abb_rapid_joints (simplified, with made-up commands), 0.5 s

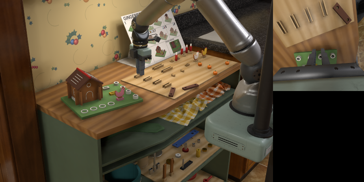R joints -38 34 -38 103 26 52 94, 545 80 103, 0 0 -100, -96 28 0, 15. Torso joints 533. Base. Camera -479 1275 748, 60 -68 -43, -75 -66 -1
MoveAbsJ [-37.7,34.2,-38.2,102.7,26.1,52.2,94.0], v10, fine, tool0;
g_MoveTo 15.1;
Set_torso [533.0];
Set_base [0.0,0.0,0.0];

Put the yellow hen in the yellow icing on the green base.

MoveAbsJ [-37.8,34.2,-38.2,102.7,26.1,52.2,94.1], v300, fine, tool0;
Set_base [-0.2,-127.8,-0.1];
